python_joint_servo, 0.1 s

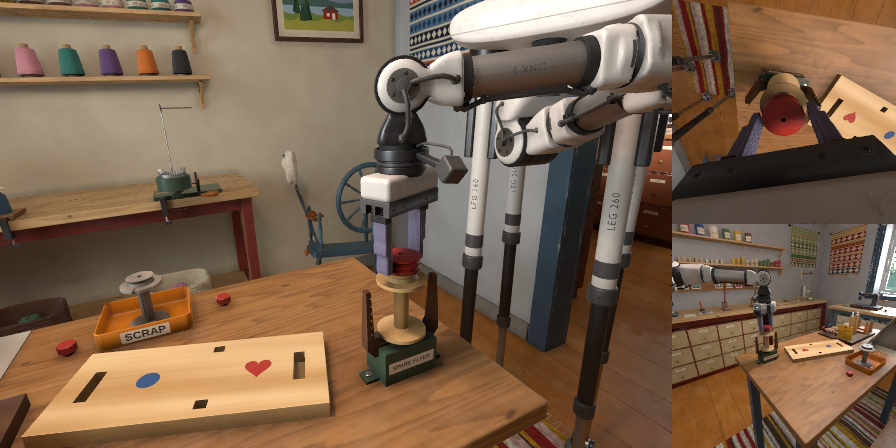R joints -56 110 88 108 71 86 -140, 710 4 184, 0 0 -100, 100 -1 0, 62. Torso joints 640. Base. Camera 1096 280 385, -66 -69 -30, -71 70 -5
arm.servo_j([-0.985, 1.916, 1.541, 1.880, 1.231, 1.494, -2.452])
arm.gripper.move(0.062)
torso.move(0.640)
base.move(0.000, 0.000, 0.000)

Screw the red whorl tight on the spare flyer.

arm.servo_j([-0.986, 1.956, 1.569, 1.878, 1.200, 1.457, -2.758])
arm.gripper.move(0.043)
